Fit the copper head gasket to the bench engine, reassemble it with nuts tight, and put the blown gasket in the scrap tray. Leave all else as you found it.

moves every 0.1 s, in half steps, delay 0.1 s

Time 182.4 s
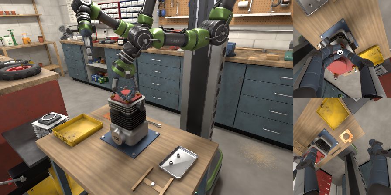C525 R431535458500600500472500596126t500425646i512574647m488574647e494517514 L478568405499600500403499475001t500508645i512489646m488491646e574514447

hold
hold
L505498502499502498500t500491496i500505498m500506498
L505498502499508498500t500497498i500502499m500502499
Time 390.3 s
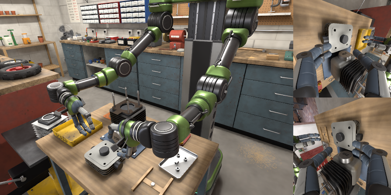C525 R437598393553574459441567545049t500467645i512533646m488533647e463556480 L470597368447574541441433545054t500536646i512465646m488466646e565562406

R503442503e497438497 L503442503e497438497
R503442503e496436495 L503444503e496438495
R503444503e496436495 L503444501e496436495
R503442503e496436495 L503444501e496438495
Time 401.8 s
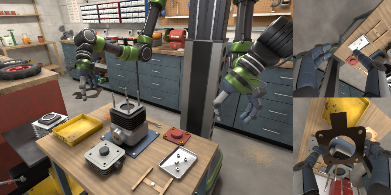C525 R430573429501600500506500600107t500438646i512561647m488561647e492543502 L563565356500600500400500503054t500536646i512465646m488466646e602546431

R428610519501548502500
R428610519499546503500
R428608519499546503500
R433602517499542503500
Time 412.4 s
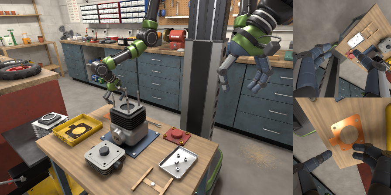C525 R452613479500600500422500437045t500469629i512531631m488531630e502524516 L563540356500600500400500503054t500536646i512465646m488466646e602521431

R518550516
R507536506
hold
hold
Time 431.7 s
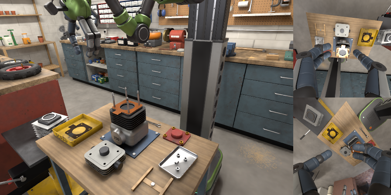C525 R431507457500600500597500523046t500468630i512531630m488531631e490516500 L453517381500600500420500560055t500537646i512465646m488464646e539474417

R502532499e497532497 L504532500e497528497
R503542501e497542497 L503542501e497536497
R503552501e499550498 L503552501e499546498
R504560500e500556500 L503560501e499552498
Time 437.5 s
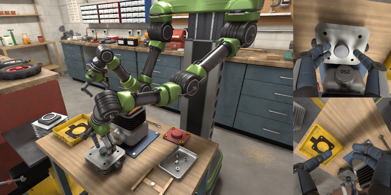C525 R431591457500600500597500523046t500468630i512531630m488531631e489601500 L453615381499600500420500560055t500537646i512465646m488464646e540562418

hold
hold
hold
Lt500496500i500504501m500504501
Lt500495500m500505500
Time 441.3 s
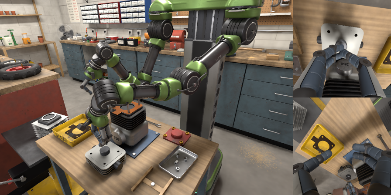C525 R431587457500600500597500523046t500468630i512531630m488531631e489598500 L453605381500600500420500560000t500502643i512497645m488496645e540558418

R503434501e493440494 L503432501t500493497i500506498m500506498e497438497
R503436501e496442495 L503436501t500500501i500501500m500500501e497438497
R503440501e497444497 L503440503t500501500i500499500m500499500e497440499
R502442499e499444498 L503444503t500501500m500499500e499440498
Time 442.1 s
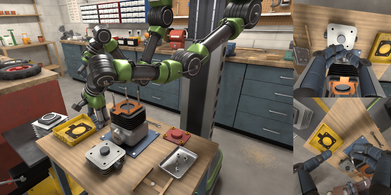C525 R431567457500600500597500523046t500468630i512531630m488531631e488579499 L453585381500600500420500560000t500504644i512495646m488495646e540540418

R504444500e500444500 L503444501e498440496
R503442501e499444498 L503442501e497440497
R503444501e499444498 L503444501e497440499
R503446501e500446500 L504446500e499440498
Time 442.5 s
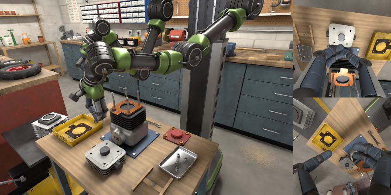C525 R431558457500600500597500523046t500468630i512531630m488531631e488570499 L453576381500600500420500560000t500504644i512496646m488495646e540531418

R503446501e500446500 L504446500e499440498
R503446501e499444498 L504444500t500499500e499440498
R503444501e499444498 L503444501e497440497
R503444501e499446498 L503444501e497440499
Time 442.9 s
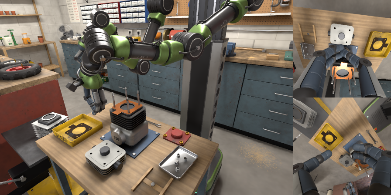C525 R431550457500600500597500523046t500468630i512531630m488531631e489562499 L453568381500600500420500560000t500504644i512496646m488495646e540522418

R503444501e499446498 L503444503e497440499
R502444499e499444498 L505444502e499440498
R504444498e499442498 L505442502e499438498
R504442500e499442498 L504444500e498436496
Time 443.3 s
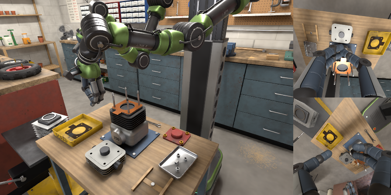C525 R431541457500600500597500523046t500468630i512531630m488531631e488553499 L453559381500600500420500560000t500504645i512495646m488495646e540513418

R504446500e503444501 L504446500e498438496
R503454501e506448504 L504454500e499438498
R503466501e506460504 L503466501e499450498
Re503476503 L503480501
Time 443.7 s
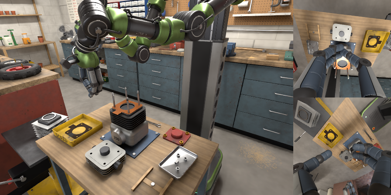C525 R431533457500600500597500523046t500468630i512531630m488531631e489544499 L453551381500600500420500560000t500504645i512495646m488495646e540504418

hold
hold
Lm500501499
hold
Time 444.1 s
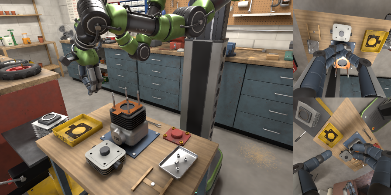C525 R431531457500600500597500523046t500468630i512531630m488531631e490541500 L453549381500600500420500560000t500504645i512495646m488495646e540501418

L505496502
Li500502499
L508496508
L516494522
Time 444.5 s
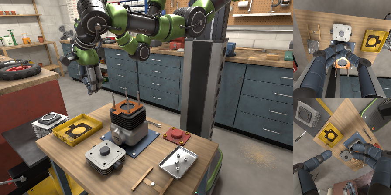C525 R431531457500600500597500523046t500468630i512531630m488531631e489541500 L453549381500600500420500560000t500504645i512496646m488495646e540501418

L528492540
L542490563
L552488578
L558486591
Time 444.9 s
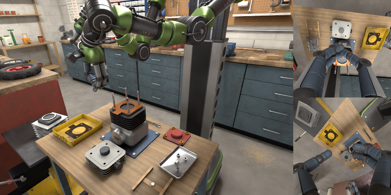C525 R431531457500600500597500523046t500468630i512531630m488531631e489541500 L457548388499600500420500560000t500504645i512496646m488495646e543509421

L562486597
L563486599500502500500
L563488599
L561488598
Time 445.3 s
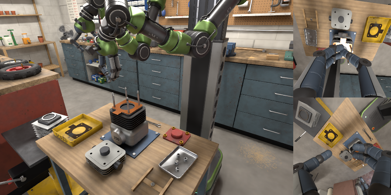C525 R431531457500600500597500523046t500468630i512531630m488531631e489541500 L466546403499600499420500561000t500504645i512496646m488495646e550523430

L557494589
L545508572
L534524551
L521534528
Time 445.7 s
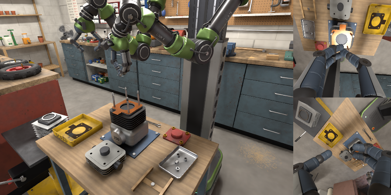C525 R431531457500600500597500523046t500468630i512531630m488531631e489541500 L474546417499600499421500561000t500504645i512496646m488495646e557532438

L510534513
L503522503i500501500
hold
hold
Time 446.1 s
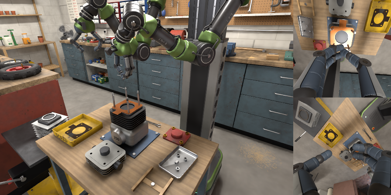C525 R431531457500600500597500523046t500468630i512531630m488531631e489541500 L476551420499600499421500561000t500504645i512496646m488495646e560535441

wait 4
L502498499
hold
hold
hold
Rt500499501i500501501m500500501
Rt500492507i500507507m500507507
Rt500477515i500522515m500521515
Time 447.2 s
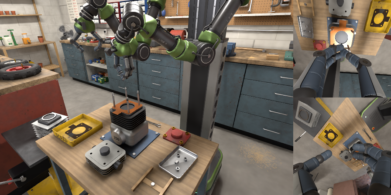C525 R431531457500600500597500523046t500468630i512531631m488531631e489541500 L475551419499600500421500561000t500504645i512496646m488495646e560535441

Rt500469515i500532515m500532515
Rt500470509i500533508m500533508
hold
Rt500490499i500510499
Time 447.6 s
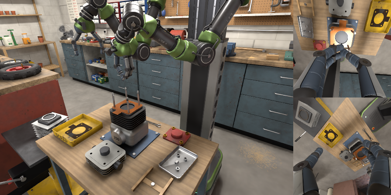C525 R431531457500600500597500523111t500436647i512564647m488564648e489541500 L475551419499600500421500561000t500504645i512496646m488495646e560535441

Rt500495499 Lt500498500i500502499
Ri500501500
R503500492497502497500t500505499i500494500m500495499 L500500494503502501500t500499500i500501499
R507506469487510490500t500511499i500487500m500488499 L491508473508508503500t500511501i500490501m500491501
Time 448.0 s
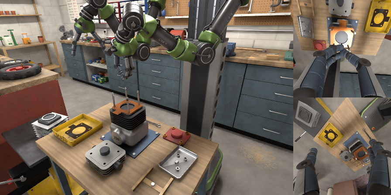C525 R431531457500600500597500523126t500426646i512574646m488573647e489541500 L475551419499600500421500561000t500503645i512496646m488495646e560535441

R508512442474520480500t500511499i500488500 L481518445516512508500t500526501i500482501m500482501
R512518410462530471500t500511500i500489500m500489500 L472526412528518516500t500528501i500470501m500470501
R515518385451540460500t500512500i500489500m500488500 L470528387536518524500t500523500i500476500
R516514372447550451500t500512500i500488500m500488500 L476522369542516532500t500514499i500484499
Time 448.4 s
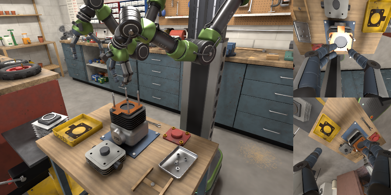C525 R432534447511598485599491513101t500440646i512558647m488559647e488540498 L472554411495599510426490566037t500528646i512474648m488474647e559532436

R515508366446556443500t500512500i500489500m500488500 L484514364543508541500m500493499
R513500366447564435500t500512500i500488500m500488500 L496502361541500546500
R508494369449570430500t500512500i500488500m500488500 L504492364537492547500
R499488374453574424500t500502500i500499500m500499500 L512482369532484545500
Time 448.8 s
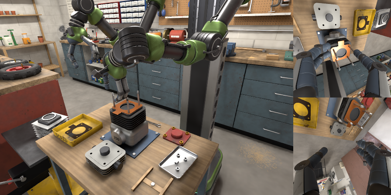C525 R435535425530582452591460489071t500455646i512544647m488544647e484537495 L468557389475591533435459563058t500538645i512463647m488463646e558523419

R492486382460578419500t500508499i500494499m500494499 L517480385526482541500
R483486392467580416500t500505500i500495500m500495500 L517480406520482533500
R475488404474580413500i500495500m500495500 L515486433512486523500
R467492416481580413500t500505500i500496500m500496500 L511490463
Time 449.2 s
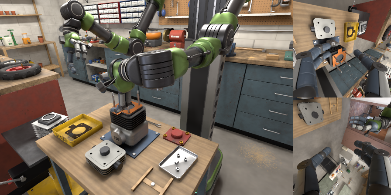C525 R434533404533554422554422469057t500463645i512537646m488537646e481534493 L470554371452577542441436550058t500538645i512463647m488463646e562515406

R462496429486578410500t500501500i500499500m500499500 L506494484502496506500
R459504439494578409500i500499500m500499500
R458514451501576409500t500498500
R461524458509576407500t500499500
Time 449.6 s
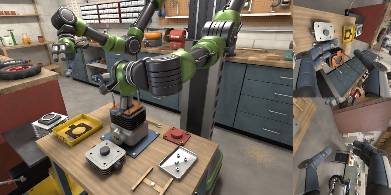C525 R427532392517535408494407463053t500465645i512535646m488535646e477530490 L471553367448574542443433547058t500538645i512463647m488463646e563513403

R463532468514572405500
R470538476521570405500
R476544484524568403500
R486548493529564403500
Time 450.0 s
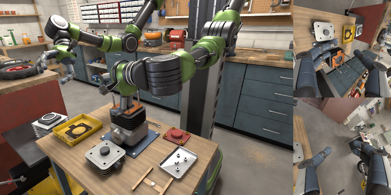C525 R421538386499539408435430471054t500464645i512535647m488535646e474526488 L471553367448574542442433547058t500538645i512463647m488463646e563513403

R496552500533562404500
R508552508538556404500
R518550512542554402500
R529544518545548401500
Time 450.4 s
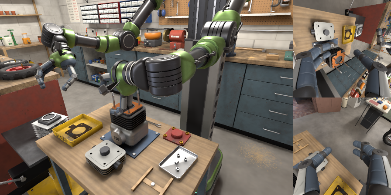C525 R420547386495559419403479491054t500464645i512535647m488535646e471523486 L471553367448574542442433547058t500538645i512463647m488463646e563513403

R539540521549546399500
R549530525551540399500
R557522526552536400500
R562508528551530405500
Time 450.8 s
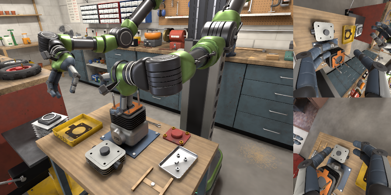C525 R426554389516577438408534518054t500464645i512535647m488535646e468519484 L471553367448574542442433547058t500538645i512463647m488463646e563513403

R561498526548524413500
R551490522541518427500
R537488517530512446500
R524490511517506469500
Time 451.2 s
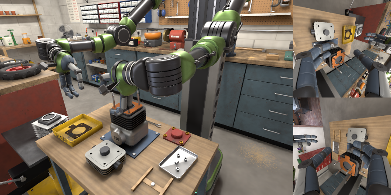C525 R435554393545577454435564542054t500464645i512535647m488535646e465516482 L471553367448574542442433547058t500538645i512463647m488463646e563513403

hold
hold
hold
R503498503500500500500
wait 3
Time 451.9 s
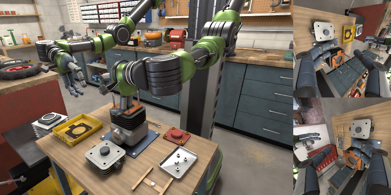C525 R437553394552574458442567547054t500464645i512535647m488535646e465515482 L471553367448574543442433547058t500538645i512463647m488463646e563513403

L504498505
hold
hold
L502496506
hold
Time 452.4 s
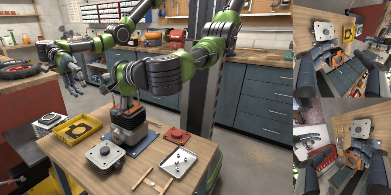C525 R437553394552574458442567547054t500464645i512535647m488535646e465515482 L471553367448574543442433547058t500538645i512463647m488463646e563514403

hold
hold
R503500503 L503500501
R503508503e497504497 L503508501e496500495
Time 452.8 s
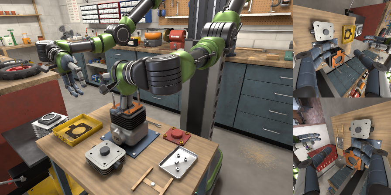C525 R437553394552574458442567547054t500464645i512535647m488535646e465515482 L471553368448574542442433547058t500538645i512463647m488463646e563514404

R503518503e497514497 L503518501e498512494
R503530503e497528497 L503530503e498528496
R503540501e496536495 L503542503e498538496
R503552501e496544495 L503552503e498546496
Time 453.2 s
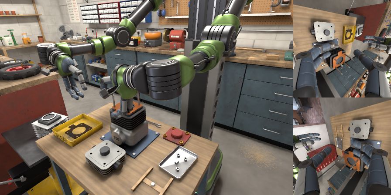C525 R437557395552574458442567547054t500464645i512535647m488535646e465518482 L471556367448574542442433547058t500538645i512463647m488463646e563516403

R503562503e496550495 L503562503e496550495
R503570503e496550495 L503570503e495548493
R503566503e496550495 L503566501e495548493
R503564501e496550495 L503564501e496548495
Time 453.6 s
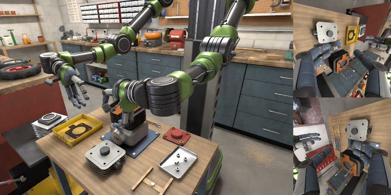C525 R437567395552574458442567547054t500464645i512535647m488535646e465526482 L471567367448574543442433547058t500538645i512463647m488463646e563525403

R503558501e496550495 L503558503e496552495
R505556502e496552495 L503556503e498552496
R505556502e497550497 L503556503e498550496
R503552503e497550497 L503554503e496548495
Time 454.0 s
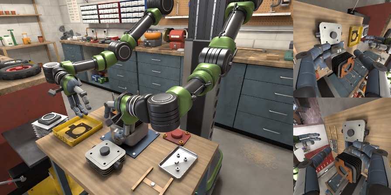C525 R437577394552574458442567547054t500464645i512535647m488535646e465536482 L471577367448574542442433547058t500538645i512463647m488463646e563535403

R503554501e496548495 L503554503e496548495
R503554501e496548495 L503554501e496550495
R503558501e496550495 L503556501e496550495
R503558503e497552497 L503558501e496552495
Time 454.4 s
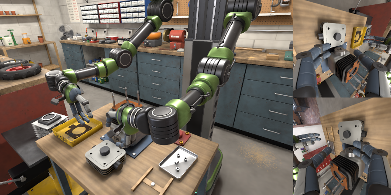C525 R437587394552574458442567547054t500464645i512535647m488535646e465545482 L471586367448574542442433547058t500538645i512463647m488463646e563544403

R503558503e497552497 L503558503e498552496
R503556503e497552497 L503556503e498552496
R503554503e497550497 L503556503e498552496
R503552501e497550497 L503554503e497550497
